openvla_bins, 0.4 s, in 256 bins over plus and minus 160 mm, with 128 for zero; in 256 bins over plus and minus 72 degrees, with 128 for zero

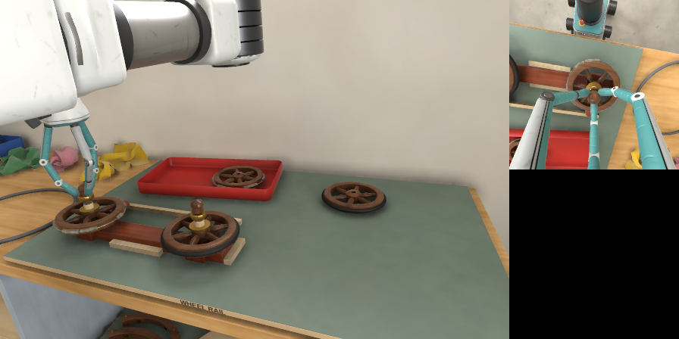R -360 41 725, 5 92 38, -76 -21 62, 20, tips 0 -16 200, 14 8 200, -15 9 199. Base. Camera 415, -6 -92 -38

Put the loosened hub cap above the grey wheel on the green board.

128 118 124 128 129 128 2 128 132 126 122 125 125 134 125 126 128 128 128
